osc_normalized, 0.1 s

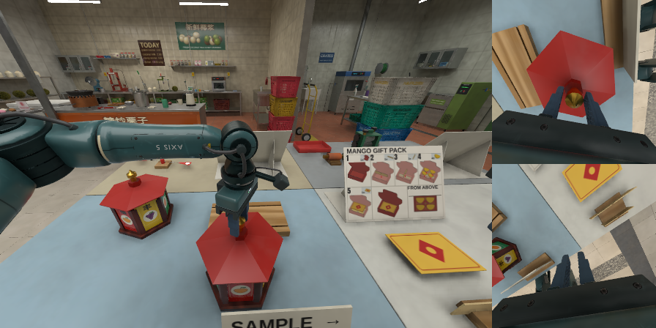R 270 -422 317, 0 0 -100, -39 -92 0, 16. L 395 -2 213, 0 1 -100, -89 45 1, 39. Base. Camera 120 -5 527, 87 -4 -48, -5 -100 0

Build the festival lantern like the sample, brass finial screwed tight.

[0.000, 0.000, 0.000, 0.000, 0.000, 0.000, 0.71, 0.000, 0.000, 0.000, -0.001, 0.000, 0.345, 0.29, 0.000, 0.000, 0.000]
